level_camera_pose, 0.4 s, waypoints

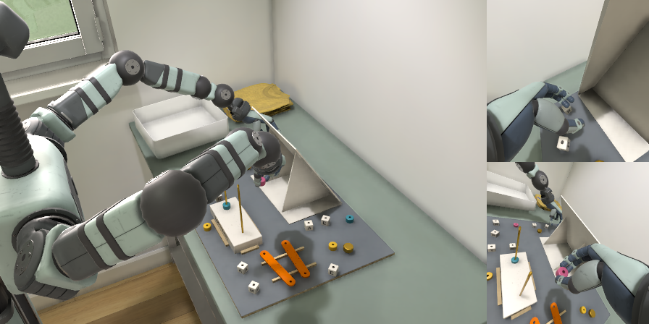R -7 669 860, -26 95 16, 50 -1 86, 14, tips 12 27 104, 20 54 105, 5 54 105, -9 36 47. L 21 794 1194, 21 87 -45, -91 0 -42, 33, tips 13 -16 105, 20 -62 105, 5 -62 105, -8 -33 55. Base. Camera 1629, -4 58 81, 100 7 0
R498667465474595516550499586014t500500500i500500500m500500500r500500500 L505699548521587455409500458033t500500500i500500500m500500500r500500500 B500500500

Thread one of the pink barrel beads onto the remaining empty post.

R486664465472595514545500589000t501508498i500496499m500496499r500499500 L514703556531585458420500440034t500501500i500499500
